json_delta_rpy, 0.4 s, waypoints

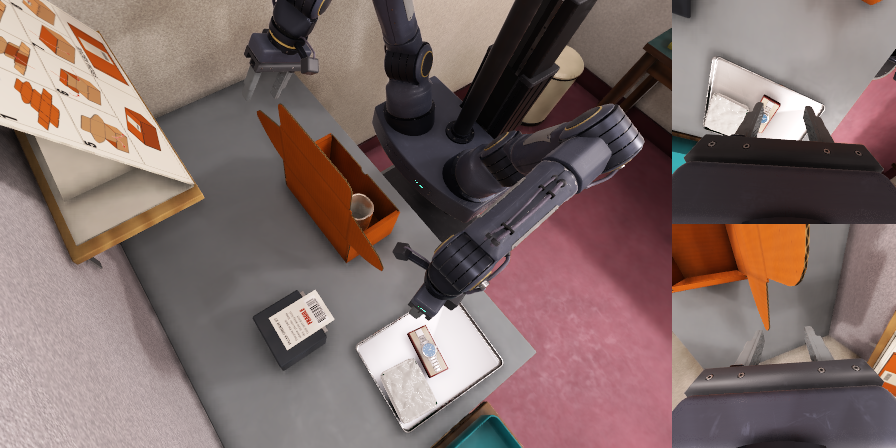R 542 -155 1090, 42 -13 -90, 91 1 42, 58. L 484 352 923, -1 0 -100, -96 -27 1, 58. Base. Camera 779 392 1685, -29 -33 -90, -82 57 5

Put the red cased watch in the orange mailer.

{"right": {"position": {"x": 0.0, "y": 0.1, "z": 0.0}}, "left": {"position": {"x": 16.8, "y": 61.1, "z": -27.1}, "rotation": {"roll": -0.2, "pitch": -0.4, "yaw": -20.9}}}
